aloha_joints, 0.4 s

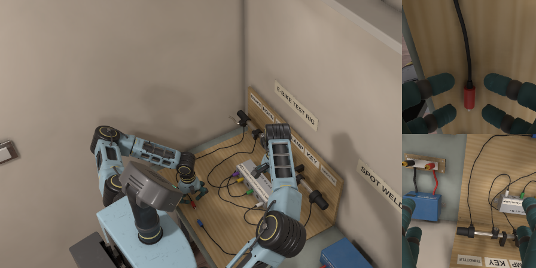R joints 137 13 -117 77 -43 91 142, 467 -45 1203, 0 0 -100, 0 100 0, 112, tips 19 -66 131, 19 66 131, -19 66 131, -19 -66 131. L joints 71 77 -100 117 72 -67 -151, 373 323 827, 0 0 -100, 96 -27 0, 25, tips 19 21 109, 19 -21 109, -19 -20 109, -19 21 109. Torso joints 721. Base. Camera -204 -709 2398, 38 59 -71, 80 -60 -7
[1.238, 1.338, -1.743, 2.041, 1.261, -1.168, -2.640, 0.23, 0.019, 0.021, 0.109, 0.019, -0.021, 0.109, -0.019, -0.020, 0.109, -0.019, 0.021, 0.109, 2.394, 0.234, -2.039, 1.342, -0.754, 1.582, 2.487, 1.00, 0.019, -0.066, 0.131, 0.019, 0.066, 0.131, -0.019, 0.066, 0.131, -0.019, -0.066, 0.131, 0.721, 0.000, 0.000, 0.000]

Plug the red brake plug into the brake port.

[1.193, 1.299, -1.764, 1.994, 1.218, -1.117, -2.621, 0.22, 0.019, 0.022, 0.109, 0.019, -0.021, 0.109, -0.019, -0.020, 0.109, -0.019, 0.021, 0.109, 2.394, 0.234, -2.039, 1.343, -0.753, 1.582, 2.487, 1.00, 0.019, -0.066, 0.131, 0.019, 0.066, 0.131, -0.019, 0.066, 0.131, -0.019, -0.066, 0.131, 0.721, 0.000, 0.000, 0.000]
